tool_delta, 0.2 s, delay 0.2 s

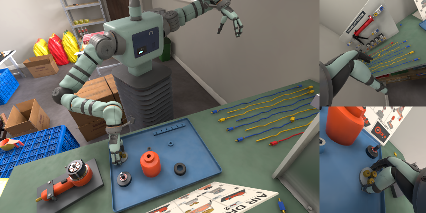R -232 593 391, 2 100 -1, -8 -1 -100, 49, tips 13 9 104, 20 72 106, 5 71 105. L 310 247 813, 0 100 0, -68 0 74, 81, tips 13 10 103, 18 -89 104, 3 -90 105. Base. Camera 609, -6 64 77, 100 10 0

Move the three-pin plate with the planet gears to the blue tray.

R500500501500500500507t500496500i500504500m500504500 L500500500500500500500 B500500500
